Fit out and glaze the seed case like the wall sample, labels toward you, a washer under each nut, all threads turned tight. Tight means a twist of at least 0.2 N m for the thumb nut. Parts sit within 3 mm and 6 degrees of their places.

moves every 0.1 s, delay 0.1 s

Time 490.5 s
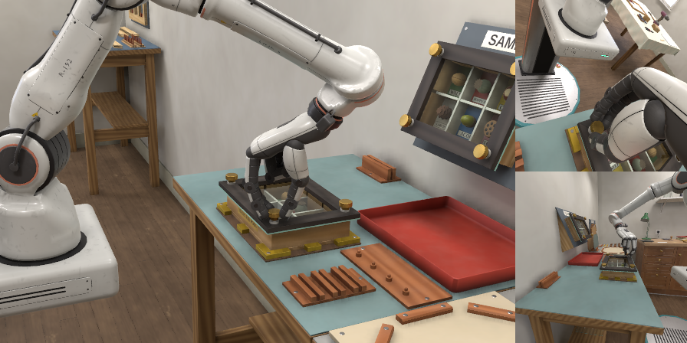C520 R511614525500600500409500542016t520548676i534585678m508585677r485561580l469559572e448511517

R500499499500494500500t500499500i500501500m500501500
R500500500500489499500t500498500i500501500m500501500
R500500500500473499500t500498499i500501499m500502499
R499500500500457500500t500497500i500502500m500502500
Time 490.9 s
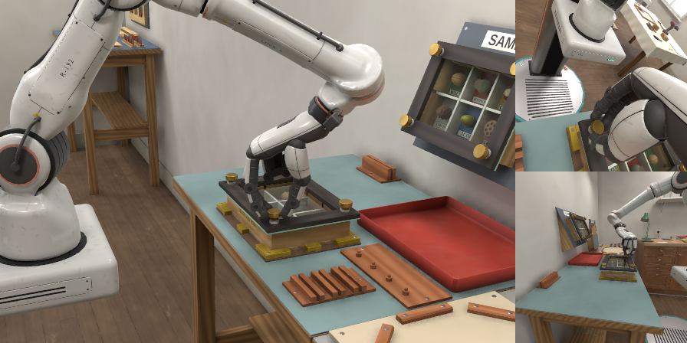C520 R511614525501600500404501528020t520546676i534588678m508587677r485560580l469559572e449512518

R499499501499450500500t500495500i499506500m500505500r500499502l501498503
R499499502499448500500t501496501m501506500r500499505l500498505
R499499502499448500500t501497501i500503500r500499505l501497508
R498499501499449500500t501498501m500501501r500499509l501498507
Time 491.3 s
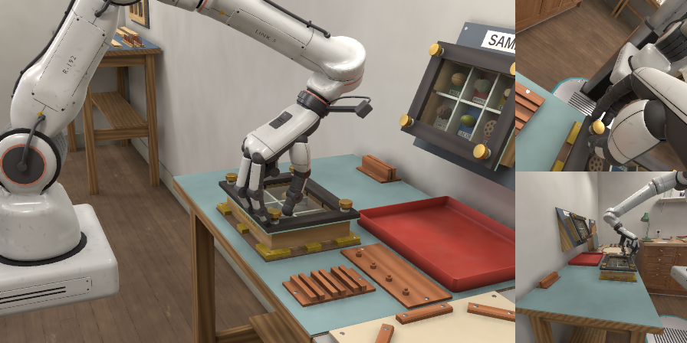C520 R512614525501600501411501454030t520542676i533593678m509593677r486559583l469557576e446510525

R498499501499449500500m500500501l501500504
R498499501499448500500r500499506l501500502
R498498500499448499500r500500503l501500503
R497498500499448499500r500500503
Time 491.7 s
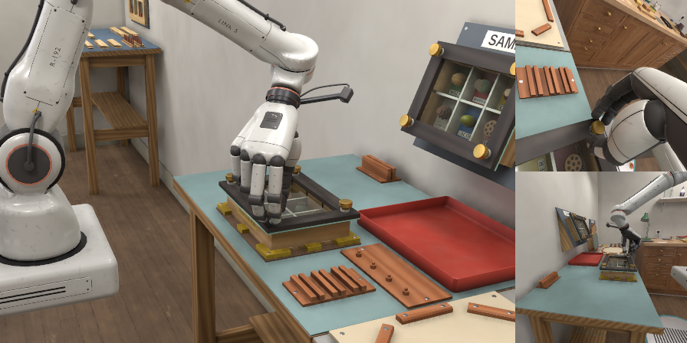C520 R511615526500600501471501404032t521540677i534593678m509593678r486557592l469556582e432504528

R497499500499449499500
R497499500500449499500
R498499499500450499500
R498499499500451499500
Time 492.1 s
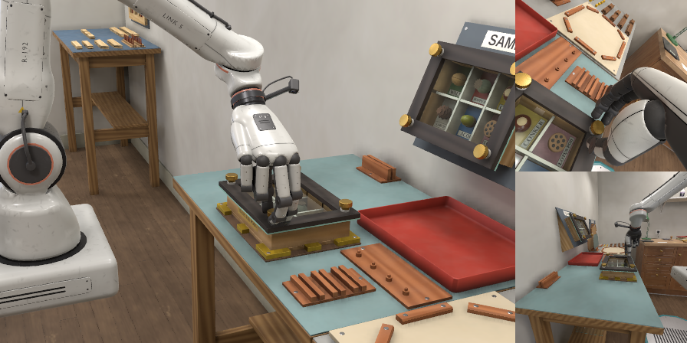C520 R511615525500600500547500412032t521540677i534593678m509593678r486557594l470556584e410499521

R498499499500459499500
R498498499501468499500
R499499500501472499500
R499499499501475499500
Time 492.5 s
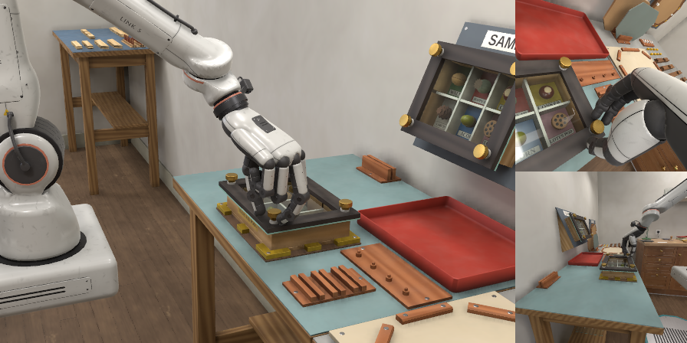C520 R510615525499600500588501453032t521540677i534593678m509593678r486557594l470556584e393499516

R500499499501486499500
R500498499
R500499499
R500500499500501499500
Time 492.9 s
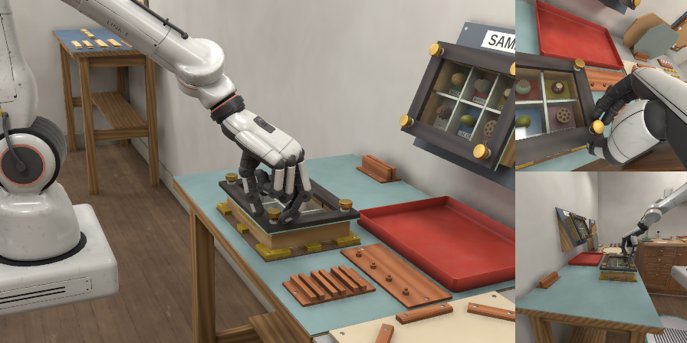C520 R510614525500600500595500470032t521540677i534593678m509593678r486557594l470556584e388499516

hold
hold
R500500500500501500500t500505500i500495500m500496500
R500500500500502500500t500506500i500494500m500495500
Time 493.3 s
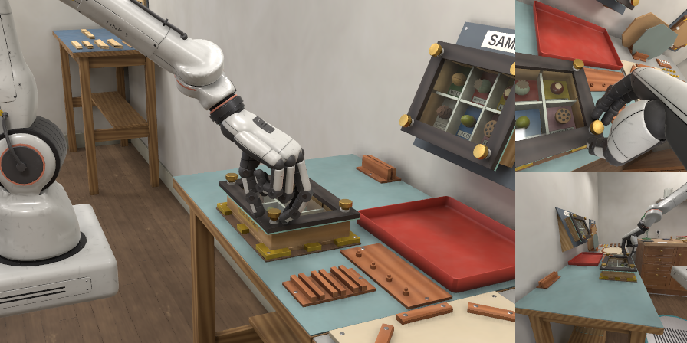C520 R510614525501600500595499469032t521540677i534593678m509593678r486557594l470556584e388499516

R500500500500502500500i500494500m500495500
R500500500500503500500t500505500i500495500m500495500
R500500500500505500500t501505499i499497499m500498499r500500499
R499500500500510500500t501511497i499494498m500495498r500500496l500500497
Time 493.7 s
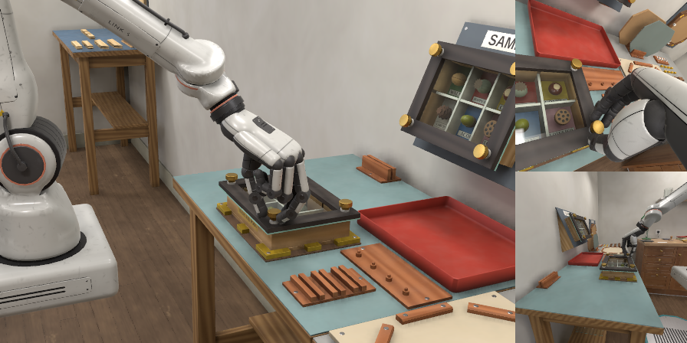C520 R510615525501600500594499465019t521546677i534587679m509587678r486557594l470556584e389499516

R499500501500521501500t502514495i498493497m500494497l501500496
R500500501500532500500i499492497r500500496l501501496
R500500501500540500500t502516494i498489496m499491496r500500496l501501496
R501499501500545501500t502518494r500500496
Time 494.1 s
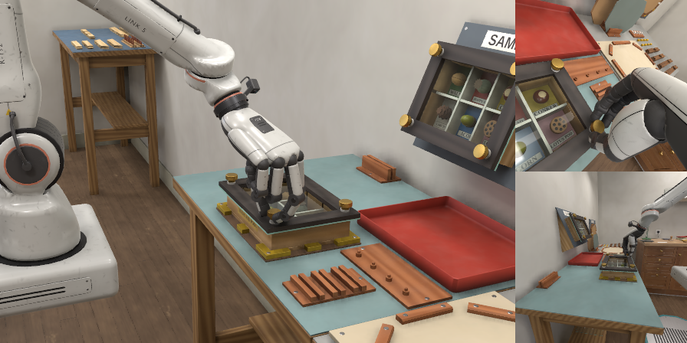C520 R510615525501600501574500433016t521549676i534587678m509586677r486557589l470556580e395499516

R501499501500550501500t502519494i498488496m499490496r500501496l500501497
R501499501500551501500m500492497r500501496l500501497
R502499500500552501500i498489497r500501496l500501497
R502499500500551502500
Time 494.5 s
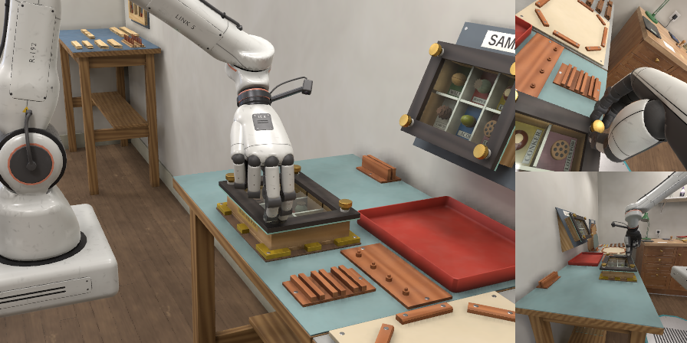C520 R511615526502600501507500400015t520549676i534586678m508585677r486558584l469558576e415500524

R502499499501551502500r500501497l500501497
R501499499501551501500
R501499499501551501500t504519494r499502498l500501498
R501499498501551501500
